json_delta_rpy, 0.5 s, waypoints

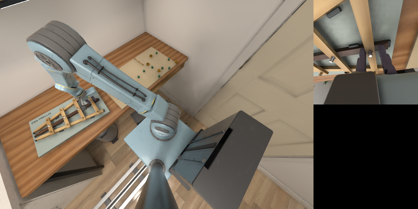R 532 217 921, -1 0 -100, -13 -99 0, 27. Base. Camera -17 140 1546, 30 -32 -90, -72 -69 0

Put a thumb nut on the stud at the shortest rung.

{"arm": {"position": {"x": 0.5, "y": -2.0, "z": 26.9}}, "base": {"forward": 0.0, "left": 0.1, "turn_left": 0.0}}
